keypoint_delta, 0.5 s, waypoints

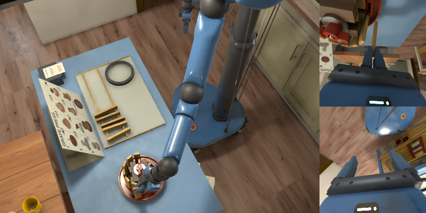R 131 1446 1422, 0 100 0, -7 0 -100, 94. L -113 1377 407, -56 82 -12, 19 -2 -98, 10. Base. Camera 2355, -2 86 51, 100 2 0

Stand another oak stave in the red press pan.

R500500501 L527504515500501511503500490 B500500500
